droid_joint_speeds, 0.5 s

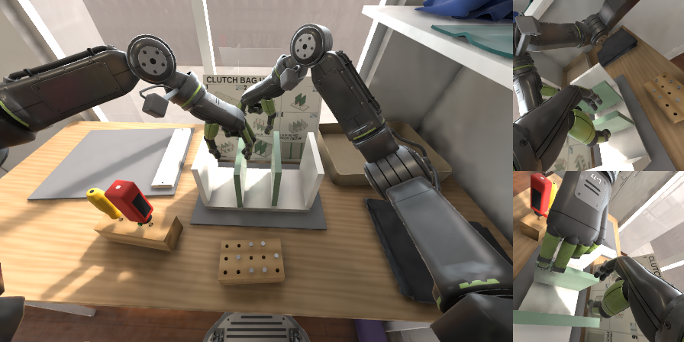R joints 75 12 -42 77 74 -93 -18, 539 3 224, 0 0 -100, 31 95 0, 49, tips 15 17 124, 24 79 126, 7 82 127, -9 41 66, -21 39 60. L joints 101 41 -85 102 115 -66 -24, 437 64 224, 0 -1 -100, -10 100 -1, 51, tips 15 -16 125, 25 -85 126, 6 -79 127, -10 -40 66, -21 -39 59. Torso joints 356. Base. Head 0 47. Camera 104 3 524, 68 0 -74, 0 -100 0

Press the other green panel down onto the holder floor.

[-0.15, 0.33, 0.14, 0.18, 0.13, -0.09, -0.16, 0.52, 0.000, 0.000, 0.000, -0.001, -0.004, 0.000, 0.000, -0.003, -0.001, 0.000, 0.000, 0.000, 0.000, 0.000, 0.000, 0.03, -0.40, -0.09, -0.11, -0.14, 0.19, 0.27, 0.52, 0.000, 0.000, 0.000, 0.000, 0.005, -0.001, 0.000, 0.000, 0.000, 0.000, 0.000, 0.000, 0.000, 0.000, 0.000, 0.000, 0.000, 0.000, 0.000, 0.00, 0.00]
